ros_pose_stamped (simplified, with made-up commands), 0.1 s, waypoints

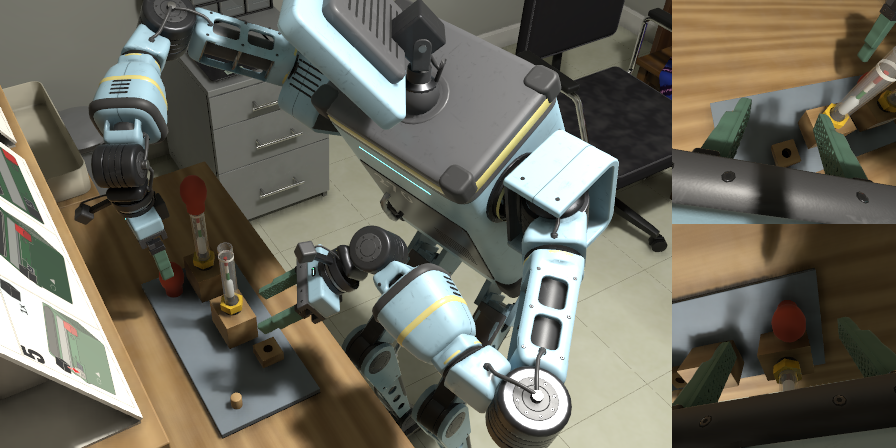R 510 -249 127, -12 2 -99, -20 -98 0, 100. L 463 20 171, 64 -52 -57, -63 -78 1, 62. Base. Camera 936 715 1111, -49 -55 -67, -75 66 0
right_pose: {position: {x: 0.5104, y: -0.2489, z: 0.1269}, orientation: {x: -0.993, y: 0.098, z: 0.061, w: 0.005}}
right_gripper: {position: 0.1000}
left_pose: {position: {x: 0.4634, y: 0.0197, z: 0.1709}, orientation: {x: 0.836, y: -0.293, z: 0.437, w: 0.158}}
left_gripper: {position: 0.0618}
base: {forward: 0.0000, left: 0.0000, turn_left: 0.000}

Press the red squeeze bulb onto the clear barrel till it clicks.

right_pose: {position: {x: 0.5082, y: -0.2469, z: 0.1149}, orientation: {x: -0.994, y: 0.094, z: 0.057, w: 0.006}}
left_pose: {position: {x: 0.4637, y: 0.0200, z: 0.1711}, orientation: {x: 0.835, y: -0.297, z: 0.436, w: 0.160}}
base: {forward: 0.0000, left: -0.0005, turn_left: 0.000}
